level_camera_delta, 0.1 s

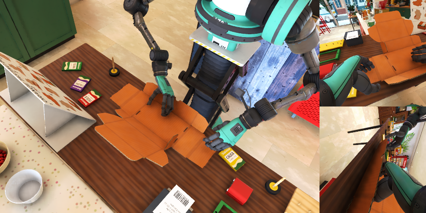R 46 841 625, -43 74 -52, 77 -1 -64, 73, tips 15 3 125, 21 90 125, 4 91 125, -13 91 121, -28 93 108. L 254 811 482, -39 87 32, 63 0 77, 53, tips 15 -14 125, 21 -81 126, 4 -81 125, -13 -82 122, -28 -84 110. Base. Camera 1750, 5 80 60, 100 -6 0

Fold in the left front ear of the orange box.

R501515502505500502505t500500499i512510499m500500500r500499500l500500500 L527503533503500503510t500508500i500494500m500493500r500493499l501496500 B500500500
